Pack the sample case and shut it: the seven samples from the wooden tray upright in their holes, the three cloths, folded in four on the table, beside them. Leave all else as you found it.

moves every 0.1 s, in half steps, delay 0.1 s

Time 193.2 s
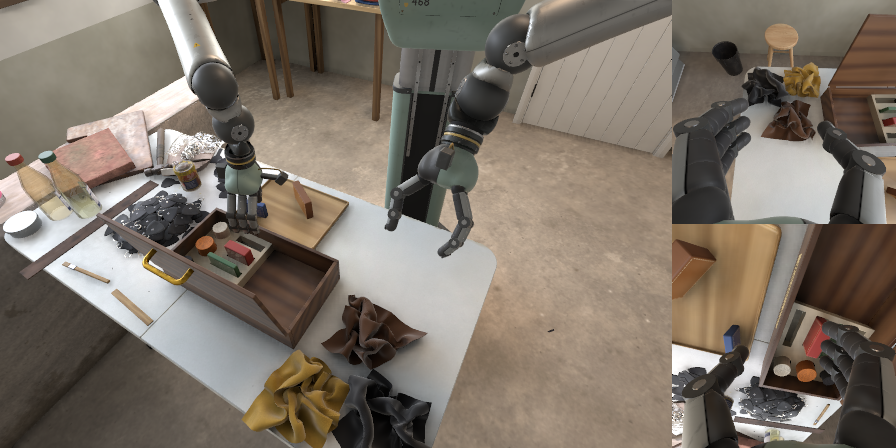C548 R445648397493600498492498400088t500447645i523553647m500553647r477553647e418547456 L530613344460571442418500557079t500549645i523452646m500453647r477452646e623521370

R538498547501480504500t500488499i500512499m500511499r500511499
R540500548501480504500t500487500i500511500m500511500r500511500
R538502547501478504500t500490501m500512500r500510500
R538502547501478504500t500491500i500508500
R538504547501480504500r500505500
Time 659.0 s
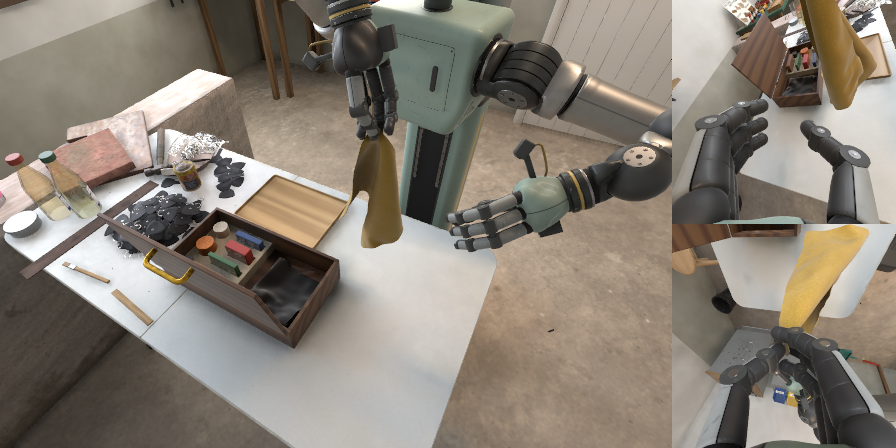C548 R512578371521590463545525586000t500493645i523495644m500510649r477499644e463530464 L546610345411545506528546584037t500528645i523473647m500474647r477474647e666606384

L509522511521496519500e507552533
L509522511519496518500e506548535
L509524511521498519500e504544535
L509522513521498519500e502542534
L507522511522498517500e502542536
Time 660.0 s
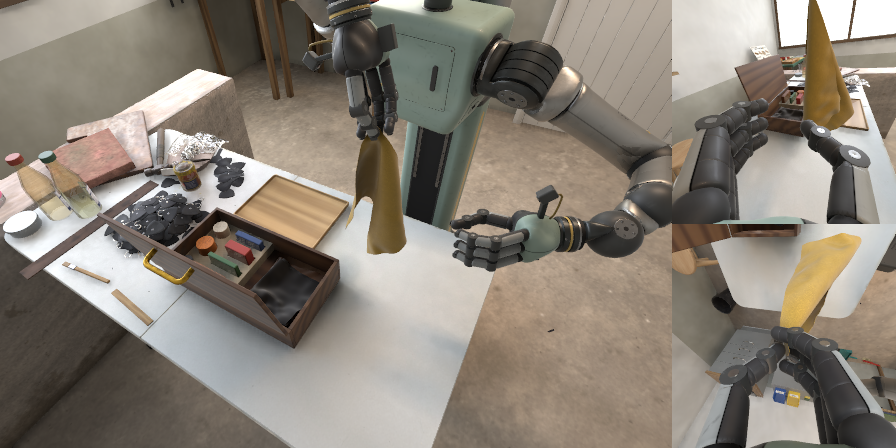C548 R512578371521590463545525586000t500493645i523495644m500510649r477499644e463530464 L550622350401508511513516598037t500528645i523473647m500474647r477474647e668630404

L505522510520498517500e486540531
L504516507517498513500
L501512504512498510500
L501506504506500506500
hold
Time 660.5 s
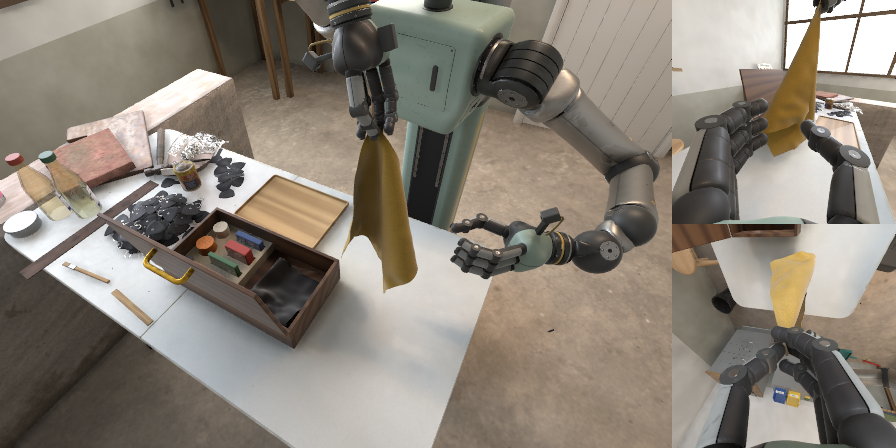C548 R512578371521590463545525586000t500493645i523495644m500510649r477499644e463530464 L551627351401492509509500600037t500528645i523473647m500474647r477474647e665640412

hold
hold
hold
hold
hold
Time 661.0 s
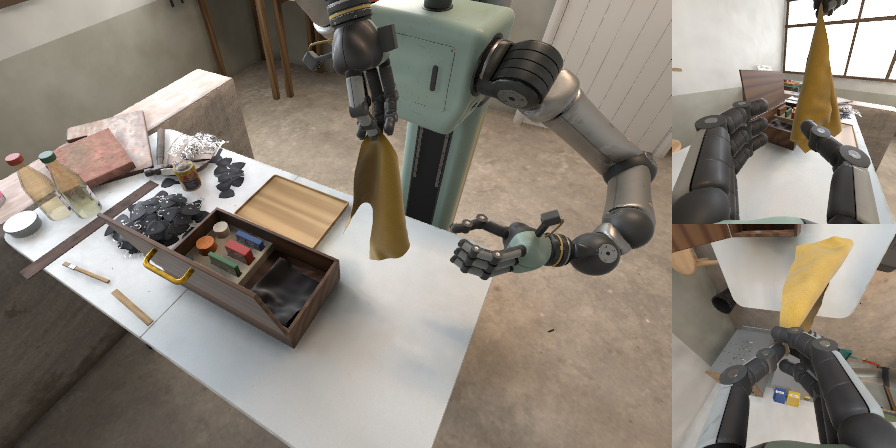C548 R512578371521590463545525586000t500493645i523495644m500510649r477499644e463530464 L551627351401491509509500600037t500528645i523473647m500474647r477474647e665640412

hold
hold
hold
hold
hold
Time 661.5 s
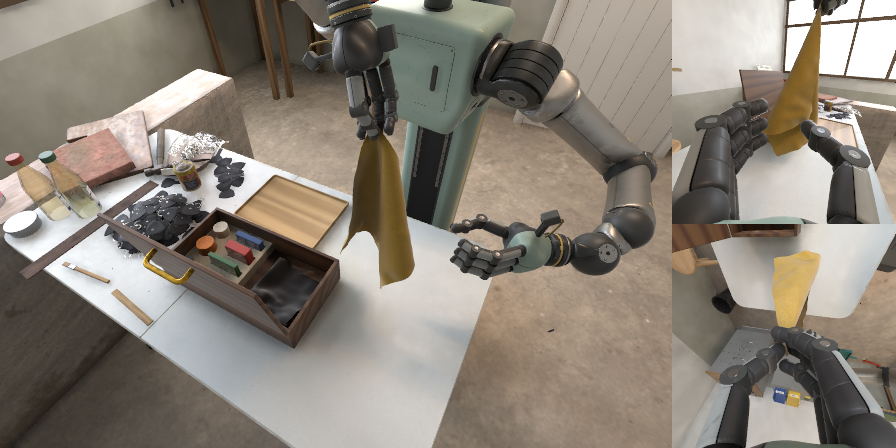C548 R512578371521590463545525586000t500493645i523495644m500510649r477499644e463530464 L551627351401491509509500600037t500528645i523473647m500474647r477474647e665640412

hold
hold
hold
hold
hold
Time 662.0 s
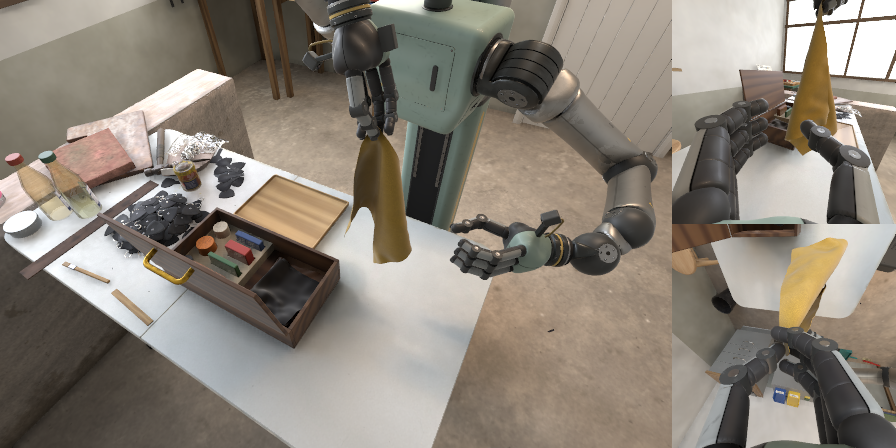C548 R512578371521590463545525586000t500493645i523495644m500510649r477499644e463530464 L551627351401491509509500600037t500528645i523473647m500474647r477474647e665640412

hold
hold
hold
hold
hold
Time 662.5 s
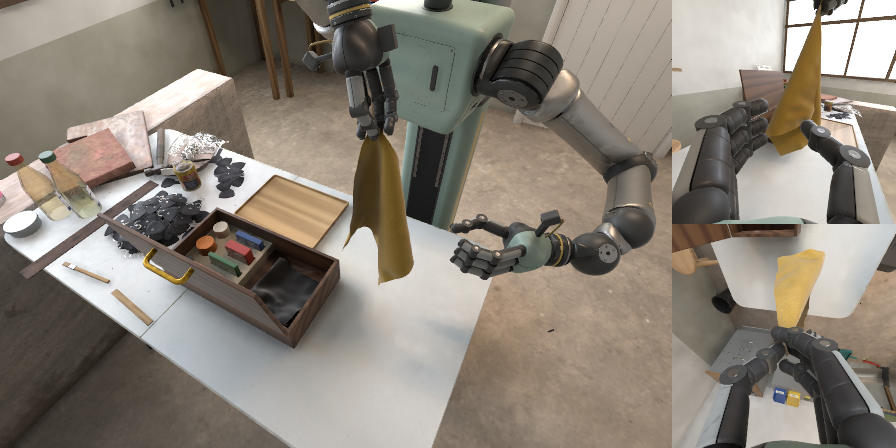C548 R512578371521590463545525586000t500493645i523495644m500510649r477499644e463530464 L551627351401491509509500600037t500528645i523473647m500474647r477474647e665640412

hold
hold
hold
hold
hold
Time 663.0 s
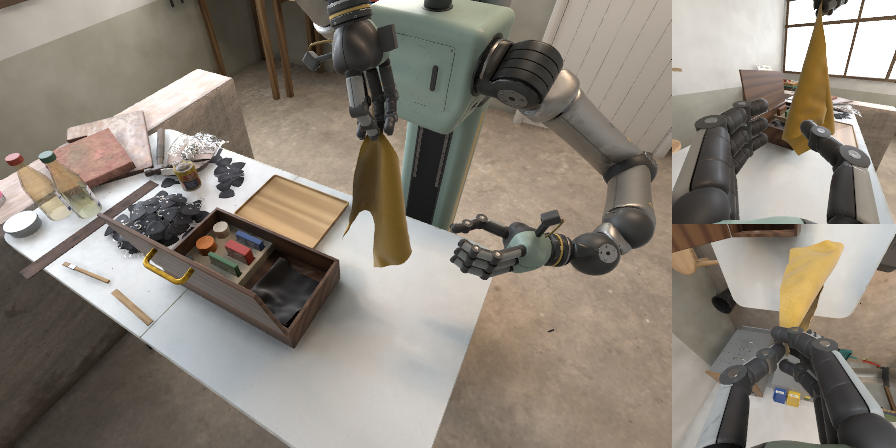C548 R512578371521590463545525586000t500493645i523495644m500510649r477499644e463530464 L551627351401491509509500600037t500528645i523473647m500474647r477474647e665640412

hold
hold
hold
hold
hold
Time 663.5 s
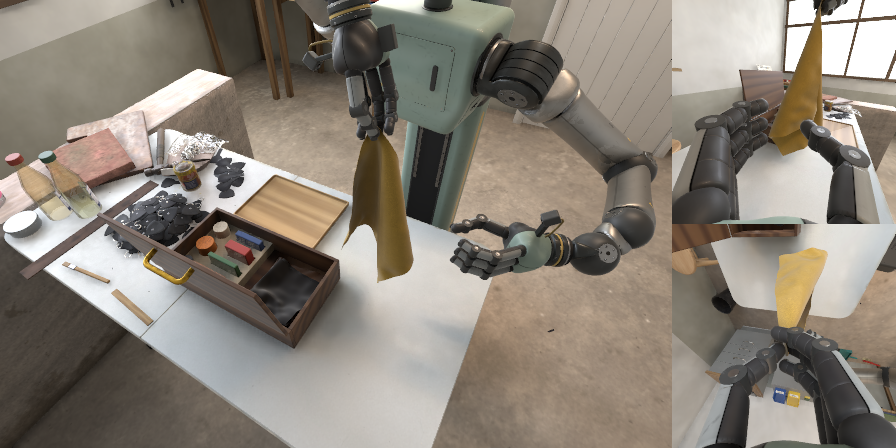C548 R512578371521590463545525586000t500493645i523495644m500510649r477499644e463530464 L551627351401491509509500600037t500528645i523473647m500474647r477474647e665640412

hold
hold
hold
hold
hold
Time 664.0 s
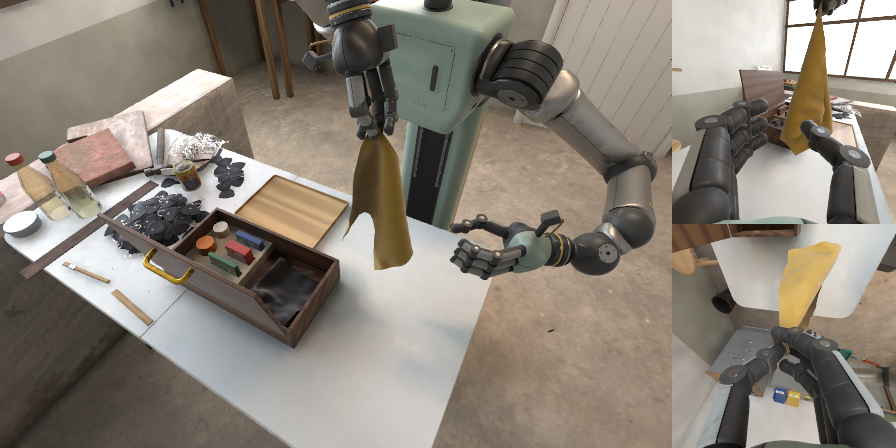C548 R512578371521590463545525586000t500493645i523495644m500510649r477499644e463530464 L551627351401491509509500600037t500528645i523473647m500474647r477474647e665640412

hold
hold
hold
hold
hold
